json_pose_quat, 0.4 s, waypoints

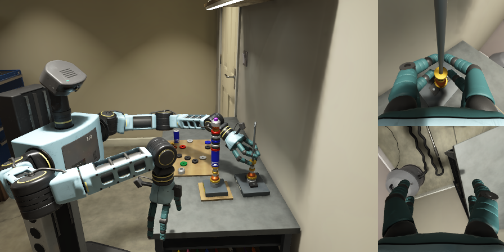R 530 -173 108, 0 0 -100, 0 100 0, 112, tips 19 -66 131, 19 66 131, -19 66 131, -19 -66 131. L 743 233 137, 82 -29 -50, -34 -94 -1, 5, tips 19 11 130, 19 -10 129, -19 -20 131, -19 20 131. Base. Camera 810 -774 658, -30 88 -36, 95 31 -2
{"right": {"position": [0.530, -0.173, 0.108], "rotation": [0.001, 0.000, -1.000, 0.000], "gripper": 0.112, "thumb": [0.019, -0.066, 0.131], "index": [0.019, 0.066, 0.131], "middle": [-0.019, 0.066, 0.131], "ring": [-0.019, -0.066, 0.131]}, "left": {"position": [0.743, 0.233, 0.137], "rotation": [0.084, 0.851, -0.154, 0.495], "gripper": 0.005, "thumb": [0.019, 0.011, 0.130], "index": [0.019, -0.010, 0.129], "middle": [-0.019, -0.020, 0.131], "ring": [-0.019, 0.020, 0.131]}, "base": [0.000, 0.000, 0.000]}

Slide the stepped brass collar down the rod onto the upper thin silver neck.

{"left": {"position": [0.743, 0.233, 0.130], "rotation": [0.084, 0.852, -0.154, 0.494], "thumb": [0.019, 0.011, 0.129], "middle": [-0.019, -0.013, 0.129], "ring": [-0.019, 0.013, 0.129]}}
